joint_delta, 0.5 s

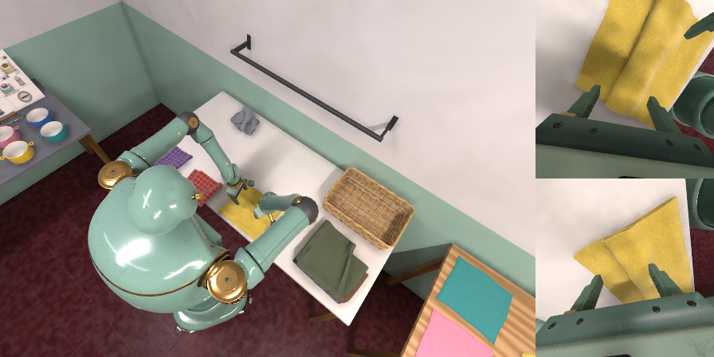R joints 96 9 -145 94 82 -28 29, 423 -68 81, 12 19 -97, -96 26 -7, 80. L joints 96 10 -145 95 82 -28 29, 417 78 80, 11 -19 -98, -96 -27 -5, 82. Torso joints 428. Base. Camera -13 -366 1288, 43 29 -86, 64 -77 6

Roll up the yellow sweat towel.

R467516562490567391334504 L471512555491567398338500 B500500500
